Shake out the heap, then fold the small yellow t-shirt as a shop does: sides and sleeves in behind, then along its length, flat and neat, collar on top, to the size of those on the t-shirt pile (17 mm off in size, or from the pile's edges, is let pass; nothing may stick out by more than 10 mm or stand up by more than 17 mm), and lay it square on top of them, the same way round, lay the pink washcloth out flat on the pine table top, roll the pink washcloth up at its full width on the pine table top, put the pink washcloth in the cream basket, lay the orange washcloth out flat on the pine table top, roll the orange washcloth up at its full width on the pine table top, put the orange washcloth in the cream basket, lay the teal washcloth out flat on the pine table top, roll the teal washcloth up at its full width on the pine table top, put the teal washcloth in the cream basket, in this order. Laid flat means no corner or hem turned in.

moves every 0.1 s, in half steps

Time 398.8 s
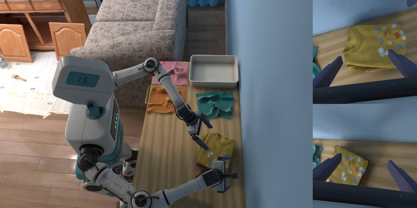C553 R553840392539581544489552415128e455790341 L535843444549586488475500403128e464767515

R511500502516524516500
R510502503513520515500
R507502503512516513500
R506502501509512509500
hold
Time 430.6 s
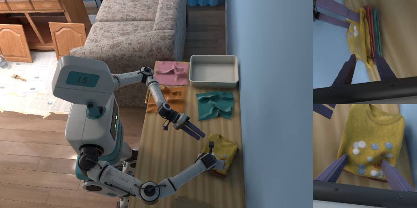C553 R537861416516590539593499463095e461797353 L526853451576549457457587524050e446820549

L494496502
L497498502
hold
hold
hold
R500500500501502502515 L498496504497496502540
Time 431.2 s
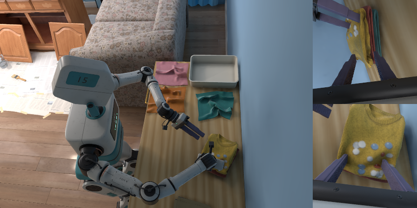C553 R537861416516590539593499463095e461797353 L525852451576549457457587524050e446819550

R500496500 L494488509493492507540
R500490500 L493480517489488515540
R500486500 L492474520486484518540
R500482500 L492470523482480520540
R500480500 L494470526482478523540
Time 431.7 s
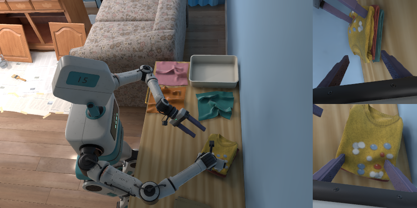C553 R537859416516590540593500462110e461795353 L523847456574555461443582508090e445817552

R500480500 L496472525483480524538
R500482500 L498476521480480524500
R500484500 L498480518480478524500
R500486500 L500486517482478523500
R500488500 L500494514482478523500
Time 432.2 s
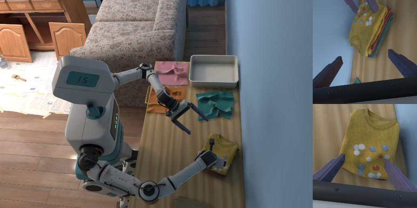C553 R537854416516590540593500462110e461793353 L522840462568565465427566481128e446814553

R502490499 L501500512480478524500
R500492497500502500500 L504502509479478522500
R499492496500504500500 L509502509480478520500
R498492494 L513502508480478520500
R497492492502502499500 L517502507479478522500
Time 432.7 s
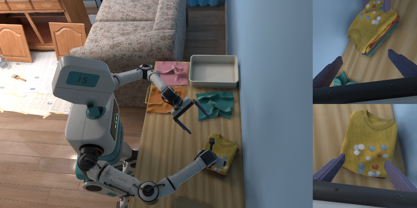C553 R537851415517590539592500460110e461792352 L524841465561571465422543454128e447814551

R496494488502504499500 L522502504479478522500
R495494486 L526502501480478520500
R495494486500502500500 L530502503480476520500
R492494486501504502500 L532502504479476522500
R493494483e490488483 L537500500478478521500
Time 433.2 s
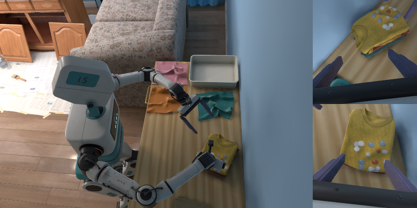C553 R536850412518590540591500457110e458792347 L531841466553576462429515431128e451815546

R493494480502502499500e492490481 L539502499480478520500
R492496479502502499500 L543502499480478520500
R490496480500504500500 L546502496480478520500
R490496480500504500500 L548502495480478520500
R491498477 L551504496480478520500
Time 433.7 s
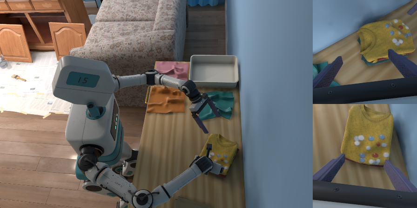C553 R533848406520590540589500455110e455790342 L543842465545578457445487418128e456814537

R491498477503502500500 L551502496481478518500
R492500481 L545502495483480517500
R494500485500502500500 L537502496487486512500
R495500489 L527502496491490509500
L513500498
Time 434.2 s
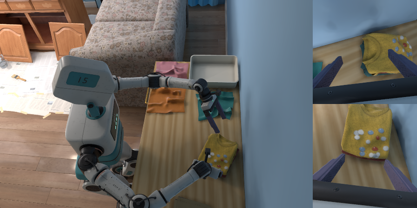C553 R532848401521589540588500453110e452790337 L554843463541578452460468414128e462810527

hold
L501500502
R500500500
R502500499500500500470 L503502500500500500460
R500504497 L507504500497500500460
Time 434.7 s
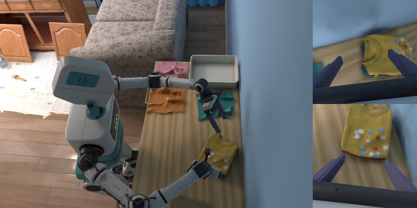C553 R532848401521589540588500453110e452790337 L555843463541578452462467414128e462810526

R499508498 L516504501494500499460
R500512497 L524508503493500497500
R501516494498500501500 L528510502492500496460
R499520496 L533516501489500495460
R500522497498500501500 L534518503488500497460
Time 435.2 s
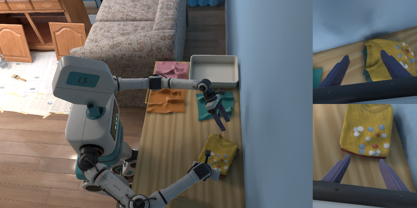C553 R532852400520590539588500453080e452792337 L562845464542573447461462416088e463809522

R500522497498500501500 L530520501488500497460
R500522497498500501500 L527520500489498495460
R500522497498500501500 L520522500489498495460
R502524499 L514524500488500497460
R500524500 L507528500492500499460
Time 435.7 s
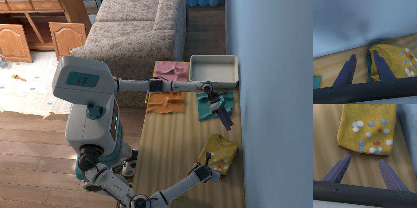C553 R532858399519590538588501453080e452794338 L568851464544565438459453421044e464810516

R500526500 L503530500496500498460
R500528500 L500532497499500498478
R501530502 L500536497
R502528503 L499536498
R501524504 L499534498
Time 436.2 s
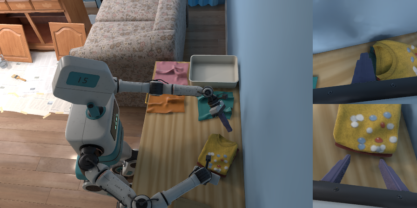C553 R532865400519590538589501454080e453797339 L568860463545564437459452422000e463812514

R502518506 L498530494
R506512508 L495524489
R507506510 L493518490
R504504509 L495510493
L498504494
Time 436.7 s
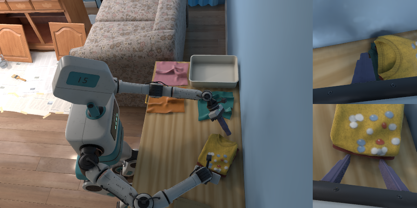C553 R533868402519590538589501454080e454799341 L567866461545564437459452422000e463815512

hold
hold
hold
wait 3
L500500503
hold
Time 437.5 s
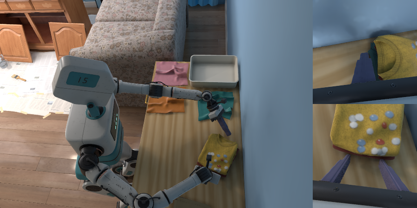C553 R533869402519590538588501453080e454799341 L567866461545564437459452422000e463815512

R501500502 L500500500
hold
hold
hold
L498500497
L495500493
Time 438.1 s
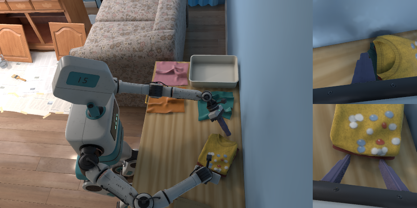C553 R533869402520590538588501453080e454799342 L567866460545564437459452422000e462815513

L495500493
L497500492
L496500491
L496500491
L495500493
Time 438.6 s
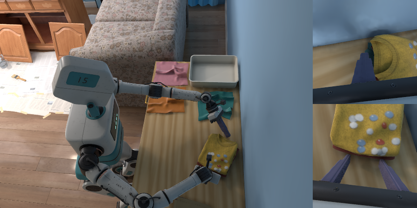C553 R533869402520590538588501453080e454799342 L566866458545564438459452422000e462817513

L494502492
L496500491
L497500492
L497500492
L495500493
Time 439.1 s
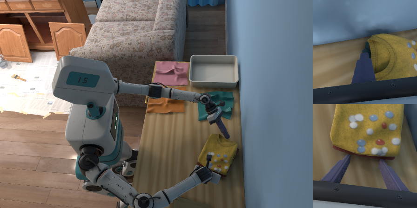C553 R533869402520590538588501453080e454799342 L564866456545564438459452422000e461819514

L496500491
L495500489500502500500
L493500487
R500500500 L501500502500500500500
hold
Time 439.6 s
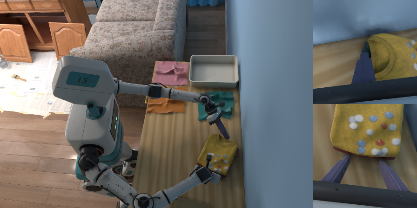C553 R533868402520590538588501453080e454799341 L564866456545564438459453422000e461819515

hold
hold
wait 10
L500500497
L499500496
L498500497500502500500
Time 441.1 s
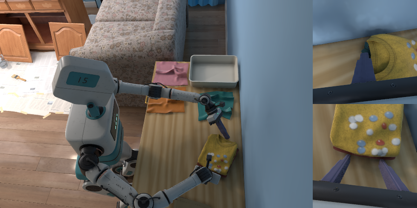C553 R533869402520590538588501453080e454799341 L564866455545564438459453422000e461819514

hold
hold
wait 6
L499500498
hold
L499500496
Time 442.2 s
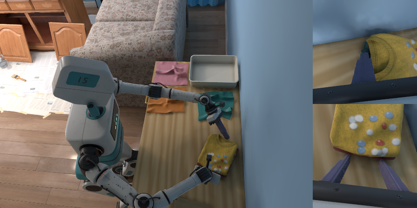C553 R533869402519590538588501453080e454799341 L564866455544564437459453422000e461819514

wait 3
L499500498
hold
hold
L499500498
hold
L498500497
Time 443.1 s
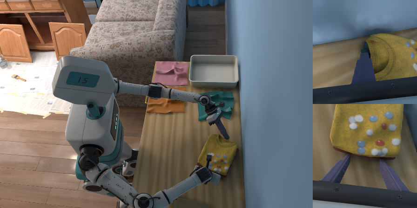C553 R533868402519590538588501453080e454799341 L564866454544564438459453422000e461819514

hold
L499500496
hold
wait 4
L498500497
hold
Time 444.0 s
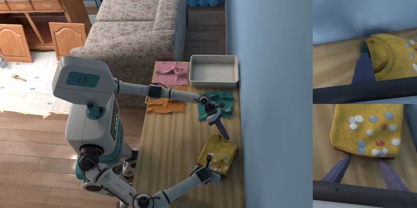C553 R533868402520590538588501453080e454799341 L563866454544564438459453422000e460820514

L498500497
hold
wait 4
L500500497
L499500496
hold
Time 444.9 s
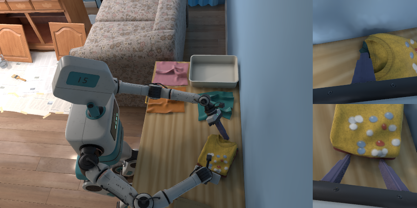C553 R533868402519590538588501453080e454799341 L563866453544564438459453422000e460820514

L498500497
hold
hold
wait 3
L499498498
L498498497
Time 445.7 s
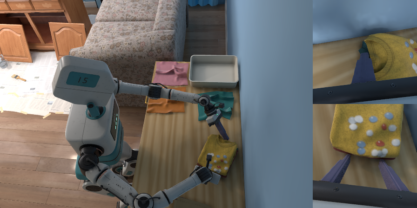C553 R533868402519590538588501453080e454799341 L563866453544564437459453422000e460820515

L498500497
L499500496
hold
hold
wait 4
L498500501
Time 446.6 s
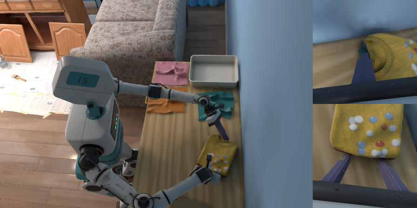C553 R533868402520590538588501453080e454799341 L563866452544564438459453422000e460820515

R501500502500498500500 L497500502498498501500
R501500502500496500500 L495502503
R501500502500496500500 L493500505500498500500
R502502503500496500500 L492500506
R502500503500494500500 L492500506500498500500
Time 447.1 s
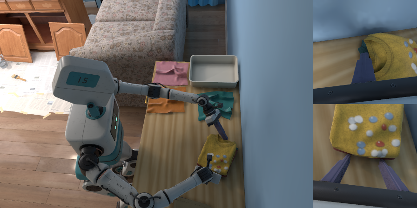C553 R533869402518590538590501456080e454799342 L561866453545564438460453422000e459822517

R502500503500494500500 L492500506500498500500
R501500502500496500500 L491500504500498500500
R502500503500494500500 L492502506500498500500
R504500502500494500500 L492500506498498501500
R503500500500496500500 L491498504498498501500
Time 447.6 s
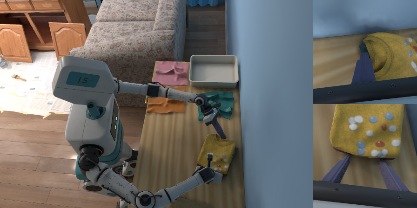C553 R534868402516591539592501461080e456799344 L559866455547564439462453421000e457825522

R501500502502496499500 L492500503500498500500
R501500502 L495502503
R501500502500498500500 L497500502
hold
hold
